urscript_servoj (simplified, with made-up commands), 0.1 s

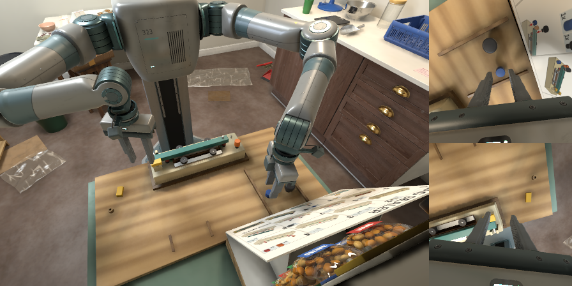R joints 88 43 -81 122 -88 97 -75, 505 -187 158, 0 0 -100, -43 -90 0, 49. L joints 96 27 -111 80 99 -73 -57, 702 182 63, 0 0 -100, 96 -29 0, 40. Torso joints 671. Base. Camera 982 -131 688, -63 25 -73, 36 93 0
right: servoj([1.5285, 0.7550, -1.4171, 2.1366, -1.5346, 1.6913, -1.3115])
right: rq_move(157)
left: servoj([1.6810, 0.4776, -1.9414, 1.3908, 1.7260, -1.2721, -0.9913])
left: rq_move(176)
set_torso([0.671])
set_base([0.000, 0.000, 0.0000])

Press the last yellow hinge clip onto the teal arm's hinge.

right: servoj([1.4991, 0.8601, -1.4207, 2.1488, -1.5614, 1.6757, -0.8738])
left: servoj([1.6753, 0.4763, -1.9432, 1.3881, 1.7227, -1.2671, -0.9917])
set_torso([0.675])
set_base([0.000, 0.000, 0.0003])
